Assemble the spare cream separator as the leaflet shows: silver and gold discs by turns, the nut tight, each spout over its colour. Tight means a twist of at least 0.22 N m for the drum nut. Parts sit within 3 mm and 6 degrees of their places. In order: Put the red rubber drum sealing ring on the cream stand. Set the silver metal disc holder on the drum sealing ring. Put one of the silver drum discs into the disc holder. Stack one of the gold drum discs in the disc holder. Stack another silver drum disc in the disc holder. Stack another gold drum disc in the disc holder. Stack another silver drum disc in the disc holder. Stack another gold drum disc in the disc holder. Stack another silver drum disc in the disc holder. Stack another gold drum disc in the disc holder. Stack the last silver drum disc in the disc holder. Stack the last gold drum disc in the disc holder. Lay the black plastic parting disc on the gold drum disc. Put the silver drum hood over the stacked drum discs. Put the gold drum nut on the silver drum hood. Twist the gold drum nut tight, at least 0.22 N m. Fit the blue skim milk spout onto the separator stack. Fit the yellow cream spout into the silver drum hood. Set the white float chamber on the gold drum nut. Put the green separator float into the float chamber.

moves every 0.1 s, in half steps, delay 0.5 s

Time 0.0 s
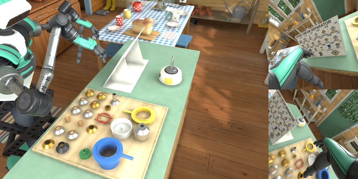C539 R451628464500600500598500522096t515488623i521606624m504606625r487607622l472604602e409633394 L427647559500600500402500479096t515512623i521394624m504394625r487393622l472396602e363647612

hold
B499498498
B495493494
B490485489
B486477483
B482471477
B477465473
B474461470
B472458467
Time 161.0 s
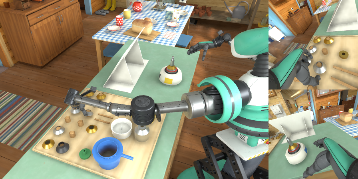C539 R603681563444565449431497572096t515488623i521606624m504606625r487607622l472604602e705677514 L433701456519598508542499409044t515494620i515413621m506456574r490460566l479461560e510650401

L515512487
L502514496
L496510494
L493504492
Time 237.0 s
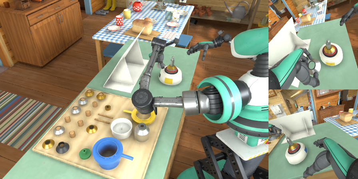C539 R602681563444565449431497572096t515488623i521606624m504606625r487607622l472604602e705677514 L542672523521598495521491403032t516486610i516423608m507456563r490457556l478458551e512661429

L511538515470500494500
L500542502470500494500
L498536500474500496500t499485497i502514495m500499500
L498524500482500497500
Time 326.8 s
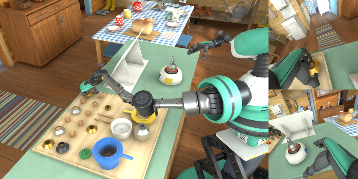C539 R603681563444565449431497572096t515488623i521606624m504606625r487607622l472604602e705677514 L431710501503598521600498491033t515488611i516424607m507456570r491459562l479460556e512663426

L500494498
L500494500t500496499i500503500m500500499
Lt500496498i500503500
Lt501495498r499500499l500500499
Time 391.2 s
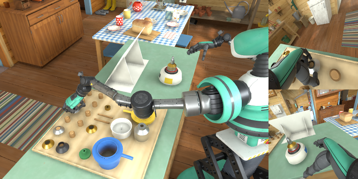C539 R602681563444565449431497572096t515488623i521606624m504606625r487607622l472604602e705677514 L418710464501599513590493542031t515485609i516422610m506457571r490460563l479461557e510658418

L504464502t501494499i501505498m500500499r500499499l500500499
L523448511500504500500i501506499
L545446519500510500500t500494497i501506498m500499498r500499499
L572448527500516500500t500501498i500500499m500500505r500501504l501501504
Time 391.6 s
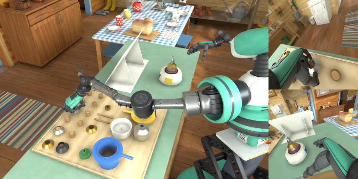C539 R602681563444565449431497572096t515488623i521606624m504606625r487607622l472604602e705677514 L418709464501599513590493542030t515484609i516422610m506457571r490460563l479461557e510657418

L595456536502520500500t500500498i500502499m500500505l501501503
L607460541502522500500t500502500i499497501m500500505r500500502l500500502
L607460541500522498500r500500501l500500501
L605458543500524498500r500500501
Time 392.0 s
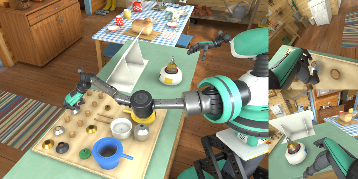C539 R602681563444565449431497572096t515488623i521606624m504606625r487607622l472604602e705677514 L419703465501599513591493541022t517479608i517428608m506457569r490459562l478460556e510656416

L605458545502524498500
L605460545502524498500
L605462545500526496500
L605470547500528498500
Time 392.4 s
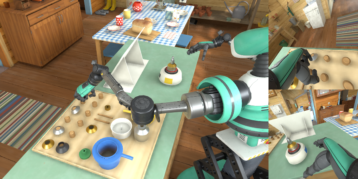C539 R602681563444565449431497572096t515488623i521606624m504606625r487607622l472604602e705677514 L437693471501599514595495530020t517478606i517430607m506457574r490460565l479461559e510651402

L607480549502528498500
L607486549502528498500
L608488551502530498500
L608490553500530498500e494510526
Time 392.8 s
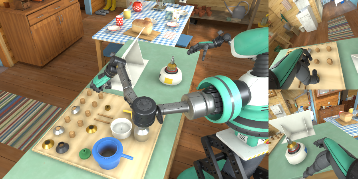C539 R602681563444565449431497572096t515488623i521606624m504606625r487607622l472604602e705677514 L458685480503599514599495514021t517478606i517427608m506456574r490460566l479461559e511647396

L608490551500532498500
L606488553502532498500
L606490553502534498500
L604488555502534500500
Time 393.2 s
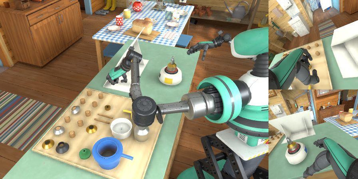C539 R603681563444565449431497572096t515488623i521606624m504606625r487607622l472604602e705677514 L480680489506599513600495495021t517478606i517427608m506456574r490460566l479461559e510647397

L604486557502536500500
L602486559502538498500e502516568
L598486560502540498500e507512570
L592486558502540498500e511512569
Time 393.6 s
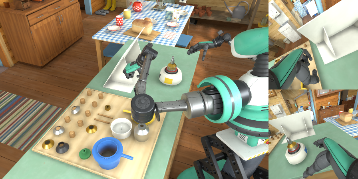C539 R603681563444565449431497572096t515488623i521606624m504606625r487607622l472604602e705677514 L502678499509599512596494473021t517478606i517427608m506456574r490460566l479461559e509650404

L588486556502540498500e514510567
L580488555502540500500
L572486553502540500500
L566488552502538498500
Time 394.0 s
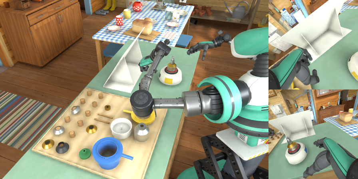C539 R602681563444565449431497572096t515488623i521606624m504606625r487607622l472604602e705677514 L524675511512599510586495449021t517478606i517427608m506456574r490460566l479461559e510654418

L560486552502538498500
L551486551502540498500
L545486551502540498500
L537486550502540498500
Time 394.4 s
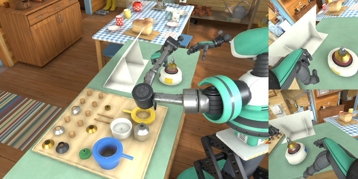C539 R603681563444565449431497572096t515488623i521606624m504606625r487607622l472604602e705677514 L542673522515599507568495427021t517478606i517427608m506456574r490460566l479461559e512656432

L531490544502538498500
L520504535494528496500
L512520523482518495500
L505534512472508494500
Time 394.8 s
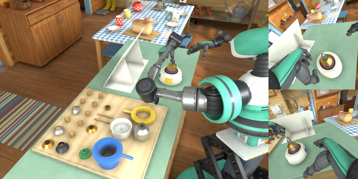C539 R603681563444565449431497572096t515488623i521606624m504606625r487607622l472604602e705677514 L555670533517599502545494411021t517478606i517427608m506456574r490460566l479461559e517657443

L500538504470502494500
L500536500474500494500
L500528500478500495500
L500520500484500497500
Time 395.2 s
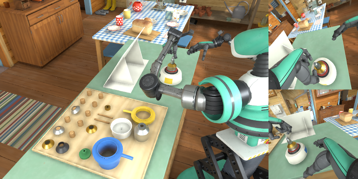C539 R603681563444565449431497572096t515488623i521606624m504606625r487607622l472604602e705677514 L562669542518598496520493402021t517478606i517427608m506456574r490460566l479461559e522657452

L500510500
L500502500498500500500
hold
hold
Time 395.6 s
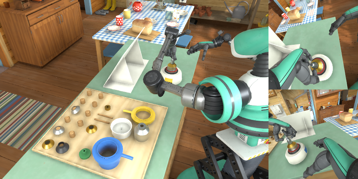C539 R603681563444565449431497572096t515488623i521606624m504606625r487607622l472604602e705677514 L562676543522595476516472405021t517478606i517427608m506456574r490460566l479461559e526657458

L500480500t500503500i500497500e498484502
L500458500t499509504i499492504
L500430500t498513511i498487512
L497422492500498500500t498512514i499491513
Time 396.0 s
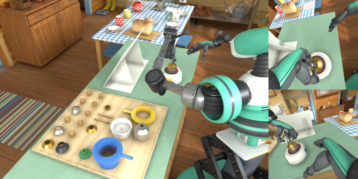C539 R602681563444565449431497572096t515488623i521606624m504606625r487607622l472604602e705677514 L562678543523592469515465408021t517478606i517427608m506456574r490460566l479461559e528657460

L478446463502490502500
L453484429502484502500i501497504
L436510408504480502500t499500501i500497501
L432518404504478502500t500499500
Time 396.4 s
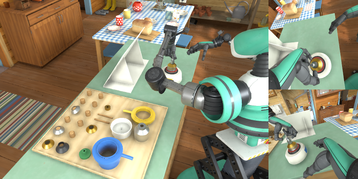C539 R602681563444565449431497572096t515488623i521606624m504606625r487607622l472604602e705677514 L562673543523592469515465408030t516484609i516422610m506456574r490460566l479461559e528654461

L430522406504476502500t501501500e446512387
L428522409502476502500e454502383
L424522411502476504500
L422524413502476504500t500501500
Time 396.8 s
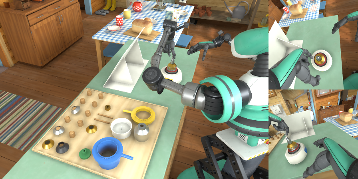C539 R603681563444565449431497572096t515488623i521606624m504606625r487607622l472604602e705677514 L556665534525593472523467408044t515494621i515413622m506456574r490460566l479461559e524652457

L418522417502476504500t499501500
L417522419502476504500
L415522421502476504500
L413524424504474504500
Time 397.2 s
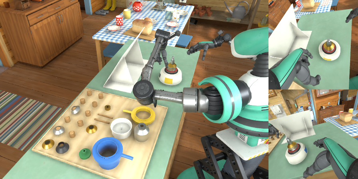C539 R603681563444565449431497572096t515488623i521606624m504606625r487607622l472604602e705677514 L542669515527594480539471413045t515494621i515411622m506456574r490460566l479461559e513654434

L409524428504474504500
L407522432502474506500
L406522438502476506500
L404524440502476506500t499500500e527468448
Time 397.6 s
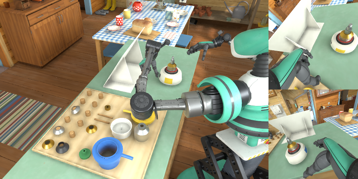C539 R602681563444565449431497572096t515488623i521606624m504606625r487607622l472604602e705677514 L525674499527595488554474420046t515495621i515411622m506456574r490460566l479461559e509651409

L402524442502474506500
L400522446502474506500
L397524451502474506500
L395524455502474506500
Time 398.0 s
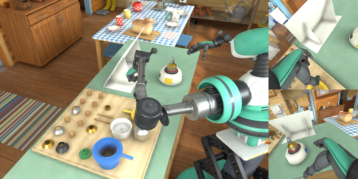C539 R603681563444565449431497572096t515488623i521606624m504606625r487607622l472604602e705677514 L506679485526596495569478431046t514495621i515411622m506456574r490460566l479461559e513640387

L395524461500474506500
L393522463501476508500
L394522467501476508500
L392524471501476508500
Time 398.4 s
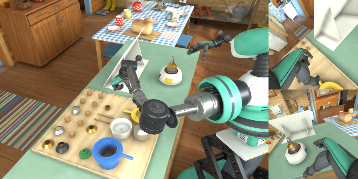C539 R603681563444565449431497572096t515488623i521606624m504606625r487607622l472604602e705677514 L485684474523597501581481444046t513495621i515411622m506456574r490460566l479461559e518634378

L390524477500476506500
L391522481500476506500
L389522485501476508500
L391522487501476508500
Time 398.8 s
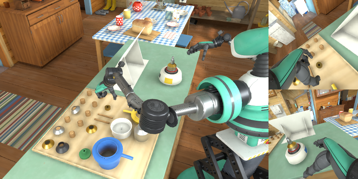C539 R603681563444565449431497572096t515488623i521606624m504606625r487607622l472604602e705677514 L463689466519598506590485459046t513495621i515411622m506456574r490460566l479461559e518634378

L395520491499476508500
L407520494498480506500
L440524500498486504500
L470526502
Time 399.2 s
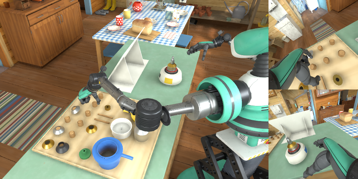C539 R602681563444565449431497572096t515488623i521606624m504606625r487607622l472604602e705677514 L440694462514599509596488475046t513495621i515411622m506456574r490460566l479461559e514640385

L490516503500498504500
hold
L502500502
hold
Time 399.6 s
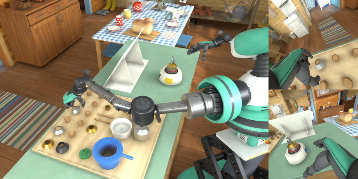C539 R602681563444565449431497572096t515488623i521606624m504606625r487607622l472604602e705677514 L419698459510599511599491489046t513495621i515411622m506456574r490460566l479461559e510651401

hold
hold
L514496505
L531492508
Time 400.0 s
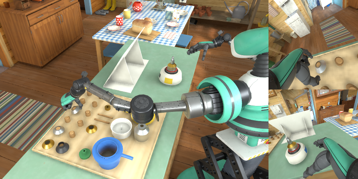C539 R603681563444565449431497572096t515488623i521606624m504606625r487607622l472604602e705677514 L417701460508599511599493491046t513495621i515411622m506456574r490460566l479461559e509653406

L545488509
L547488511
L537498510
L520508507
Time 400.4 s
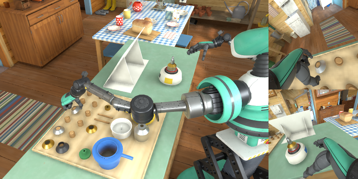C539 R603681563444565449431497572096t515488623i521606624m504606625r487607622l472604602e705677514 L417701460508599511599493491046t513495621i515411622m506456574r490460566l479461559e509653406

L510514501
L508510499500500500500
L508504499
L510500499
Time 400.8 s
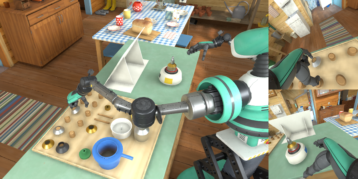C539 R603681563444565449431497572096t515488623i521606624m504606625r487607622l472604602e705677514 L426699462507599511599494491046t513495621i515411622m506456574r490460566l479461559e510650398

L512500499
L512500499
L510496499
L508492499i500503501
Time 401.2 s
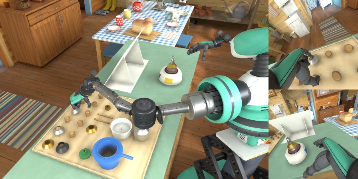C539 R602681563444565449431497572096t515488623i521606624m504606625r487607622l472604602e705677514 L428702463508599511599493491046t513495621i515411622m506456574r490460566l479461559e511648396

L506486500i500504501
L502484502
L502486502
L500494500i500499500
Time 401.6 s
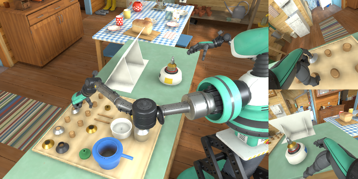C539 R602681563444565449431497572096t515488623i521606624m504606625r487607622l472604602e705677514 L430702463507599511599494491047t513495621i515409622m506456574r490460566l479461559e511647394

hold
hold
L484502497t501498498i500502496
L466504494t502493492i501508487
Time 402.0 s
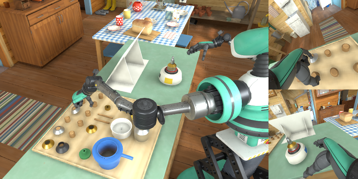C539 R603681563444565449431497572096t515488623i521606624m504606625r487607622l472604602e705677514 L431699463507599511599494491045t513494621i515413623m506456574r490460566l479461559e511646393

L451506491t503489489i501509491
L447506491t501495498i500503501m500500499r500500499l500500499
L453504491t500501498i500500498m500500499r500500501l501500500
L466504494t500498494i500502493m500501500r500500501e496508536
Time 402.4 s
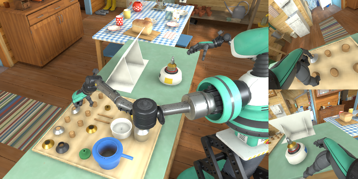C539 R603681563444565449431497572096t515488623i521606624m504606625r487607622l472604602e705677514 L431699463507599511599493491045t513495621i515412623m506456574r490460566l479461559e511646393

L482502495t500498493i500501493m500500501r500500501l500500501
L492500499t500497495i500502496
Lt500499500i501502499m500500499r500500499l500500499
Lt500499499i500501499m500500499l501500500
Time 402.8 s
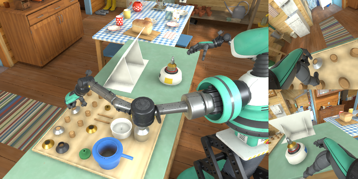C539 R602681563444565449431497572096t515488623i521606624m504606625r487607622l472604602e705677514 L421700461508599511599493491033t516486614i515419616m506456574r490460566l478461559e510651400

hold
Lm500500501
hold
hold
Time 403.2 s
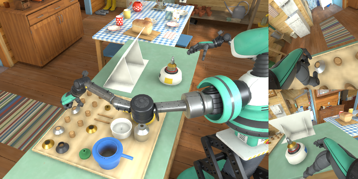C539 R603681563444565449431497572096t515488623i521606624m504606625r487607622l472604602e705677514 L417701461508599511599493491029t516484607i516422608m506456575r490460566l478461560e509652406

L495506508
L489512517
L486518525
L486520525
L491518517
L499514508
L502512500
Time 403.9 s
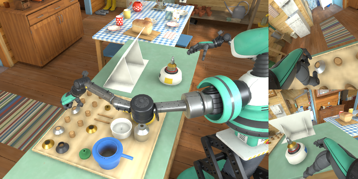C539 R603681563444565449431497572096t515488623i521606624m504606625r487607622l472604602e705677514 L417701461507599511599494491028t516483607i516423607m506457575r490460566l479461560e509653407

L502510500
L500506500
L500502500
L500490498
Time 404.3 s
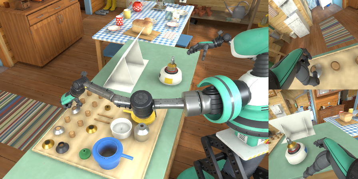C539 R602681563444565449431497572096t515488623i521606624m504606625r487607622l472604602e705677514 L415705465508599511599493491028t516483607i516423607m506457575r490460566l479461560e509655416

L502480494
L507474486
L513476477
L514478475
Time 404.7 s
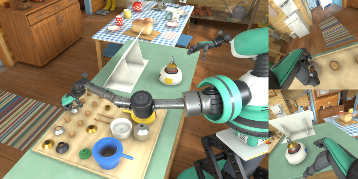C539 R603681563444565449431497572096t515488623i521606624m504606625r487607622l472604602e705677514 L415707466508599511599493491029t516483607i516423607m506457575r490460566l479461560e510656416

L513482479
L507490488
L504496496
hold
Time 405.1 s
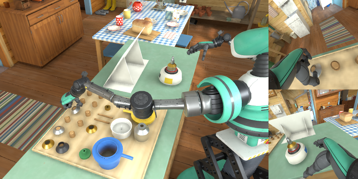C539 R602681563444565449431497572096t515488623i521606624m504606625r487607622l472604602e705677514 L415704465507599511599494491028t516483607i516423607m506457575r490460566l479461560e509655413

hold
hold
L497510512
L491520523
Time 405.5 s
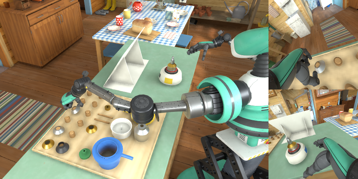C539 R603681563444565449431497572096t515488623i521606624m504606625r487607622l472604602e705677514 L417701460507599511599494491028t516483607i516423607m506457575r490460566l479461560e509653405

L490528529
L492526525
L497522516
L498516506
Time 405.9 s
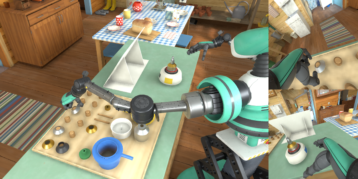C539 R602681563444565449431497572096t515488623i521606624m504606625r487607622l472604602e705677514 L418701460507599511599494491028t516483607i516423607m506457575r490460566l479461560e509652405

L500514498
L502514498
hold
L500502500
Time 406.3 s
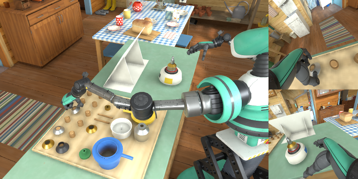C539 R602681563444565449431497572096t515488623i521606624m504606625r487607622l472604602e705677514 L416706466508599511599493491028t516483607i516423607m506457575r490460566l479461560e509655413

L500488500
L500474498
L503466488
L506466476
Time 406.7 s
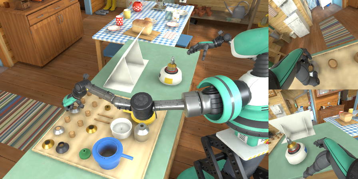C539 R603681563444565449431497572096t515488623i521606624m504606625r487607622l472604602e705677514 L416709466508599511599493491028t516483607i516423607m506457575r490460566l479461560e510657414

L508472471
L506480476
L505488486
hold
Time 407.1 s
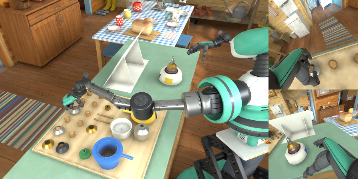C539 R602681563444565449431497572096t515488623i521606624m504606625r487607622l472604602e705677514 L416706466507599511599493491028t516483607i516423607m506457575r490460566l479461560e510656414

hold
hold
Lt499505505i499496505
hold
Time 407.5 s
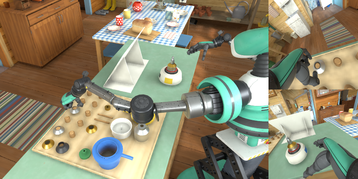C539 R603681563444565449431497572096t515488623i521606624m504606625r487607622l472604602e705677514 L417701461507599511599494491028t516483607i516423607m506457575r490460566l479461560e509653406

hold
hold
L498506502
L498520506
L499532510
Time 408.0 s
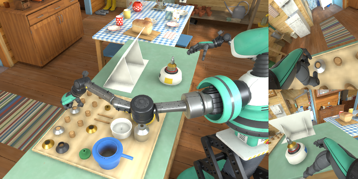C539 R602681563444565449431497572096t515488623i521606624m504606625r487607622l472604602e705677514 L418701461507599511599493491032t515486609i515420610m506457575r490460566l479461560e509653405

L501538508
L500534504
L500526500
L500516500
L500508500
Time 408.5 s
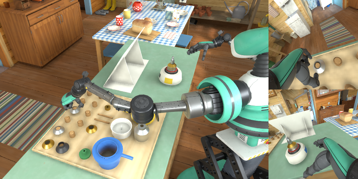C539 R603681563444565449431497572096t515488623i521606624m504606625r487607622l472604602e705677514 L417702461507599511599494491036t515488612i515419612m506457575r490460566l479461560e509654406

L500504500
hold
hold
hold
